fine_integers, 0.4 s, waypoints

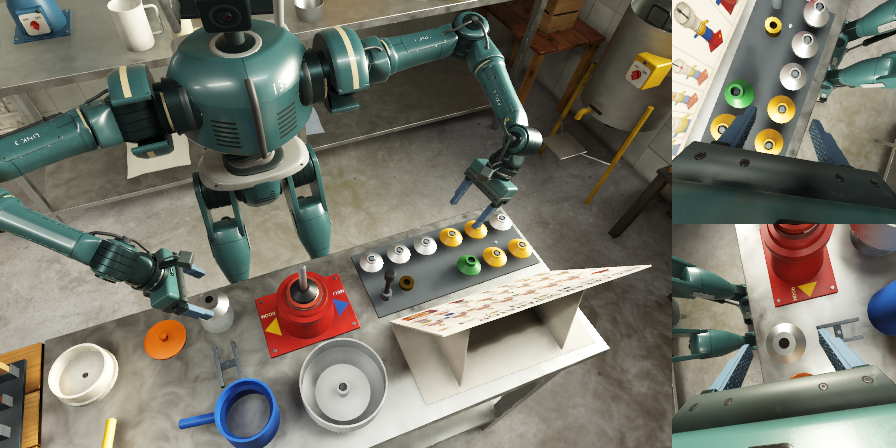R 347 -201 120, 1 49 -87, 100 0 0, 92. L 338 435 110, 6 -44 -89, -99 -14 0, 74. Base. Camera 844 -93 926, -57 21 -80, 35 94 1
34745,-20083,12012,-19362,-19288,-5171,9176,33755,43501,10955,21137,-18258,4986,7385,0,0,0

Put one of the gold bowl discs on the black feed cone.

34736,-20076,12010,-19361,-19290,-5171,9176,33555,41202,9269,19311,-19235,4986,7385,-10,2,1
